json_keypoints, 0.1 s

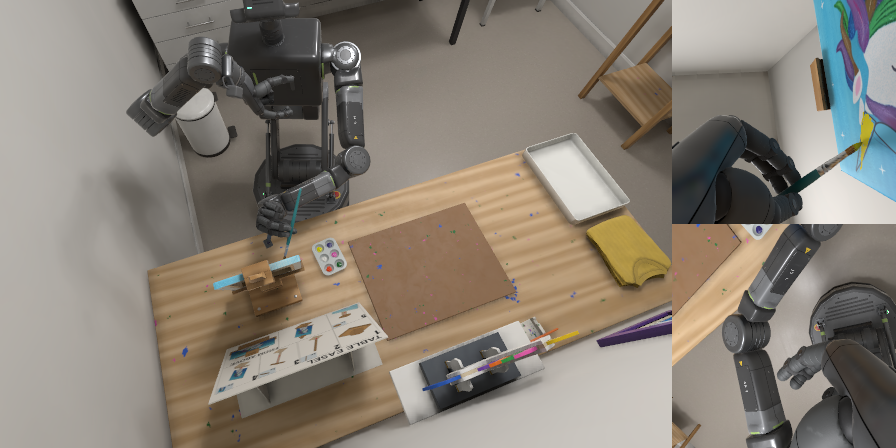R 348 74 439, -47 84 -28, 26 -17 -95, 72, tips 15 3 124, 24 90 126, 6 90 125, -10 41 66, -21 40 59. L 674 87 325, 48 75 45, -33 64 -70, 4, tips 15 -37 125, 23 -56 125, 6 -57 125, -10 -43 56, -22 -42 51. Base. Camera 1044 214 1145, -43 -1 -90, -2 100 -1
{"right": {"points": [404.8, -26.4, 472.7, 336.2, 81.9, 483.1, 360.5, 66.3, 395.3], "thumb": [15.0, 2.8, 124.4], "index": [24.0, 90.1, 125.9], "middle": [6.2, 90.4, 125.4], "ring": [-9.9, 40.7, 66.0], "little": [-21.2, 39.6, 59.3]}, "left": {"points": [616.4, -2.7, 270.9, 670.0, 95.0, 317.0, 678.0, 79.6, 333.8], "thumb": [15.2, -37.3, 124.8], "index": [23.3, -56.3, 125.3], "middle": [6.4, -56.5, 125.3], "ring": [-10.0, -42.9, 56.1], "little": [-22.2, -42.1, 50.9]}, "base": [0.0, 0.0, 0.000]}

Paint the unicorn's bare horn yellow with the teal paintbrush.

{"right": {"points": [404.8, -26.3, 472.7, 336.1, 81.9, 483.2, 360.5, 66.3, 395.2], "thumb": [15.1, 2.2, 124.4], "index": [24.0, 90.0, 125.9], "middle": [6.1, 90.6, 125.4], "little": [-20.9, 39.6, 59.4]}, "left": {"points": [612.4, 1.3, 274.6, 666.4, 97.9, 322.1, 672.9, 85.2, 336.1], "thumb": [16.4, -47.3, 121.7], "index": [22.4, -51.5, 123.6], "middle": [5.9, -53.3, 124.2], "ring": [-10.2, -42.3, 55.9], "little": [-21.9, -42.1, 50.9]}, "base": [-0.1, 0.0, 0.000]}
